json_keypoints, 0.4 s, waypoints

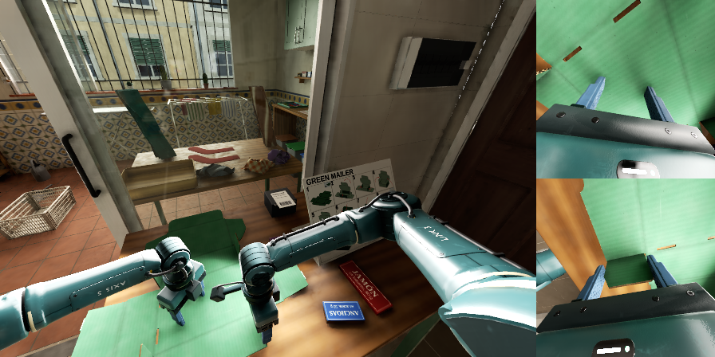R 342 -106 48, -1 -1 -100, 100 0 -1, 72. L 459 55 15, 0 0 -100, 71 -70 0, 70. Base. Camera 112 -34 583, 81 -32 -50, -37 -93 0
{"right": {"points": [343.6, -104.7, 167.5, 296.0, -106.1, 48.1, 387.9, -106.4, 46.9]}, "left": {"points": [459.0, 55.6, 134.9, 490.6, 23.9, 14.9, 426.9, 86.9, 14.9]}, "base": [0.0, 0.0, 0.000]}

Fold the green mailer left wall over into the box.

{"right": {"points": [424.0, -105.5, 165.1, 330.3, -106.7, 78.2, 408.9, -107.2, 38.2]}, "left": {"points": [459.2, 56.5, 128.9, 490.0, 25.0, 8.6, 426.2, 88.3, 9.2]}, "base": [-0.1, 0.1, 0.000]}
